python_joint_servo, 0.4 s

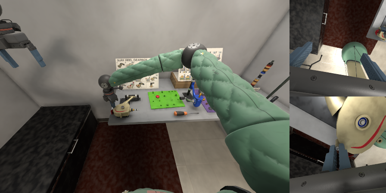R joints 96 8 -109 97 -86 71 -44, 656 196 883, 0 0 -100, -75 -67 0, 8. L joints 128 76 -106 113 106 -106 38, 603 498 1233, 0 0 -100, 0 -100 0, 110. Torso joints 654. Base. Head -4 41. Camera 129 -1 1423, 75 -5 -66, -7 -100 0
right.servo_j([1.671, 0.133, -1.901, 1.701, -1.502, 1.243, -0.762])
right.gripper.move(0.008)
left.servo_j([2.227, 1.325, -1.850, 1.967, 1.856, -1.845, 0.659])
left.gripper.move(0.110)
torso.move(0.654)
base.move(0.000, 0.000, 0.000)
head.move(-0.070, 0.724)

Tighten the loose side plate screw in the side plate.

right.servo_j([1.686, 0.128, -1.922, 1.702, -1.490, 1.220, 0.140])
right.gripper.move(0.000)
left.servo_j([2.224, 1.327, -1.852, 1.969, 1.854, -1.842, 0.658])
torso.move(0.656)
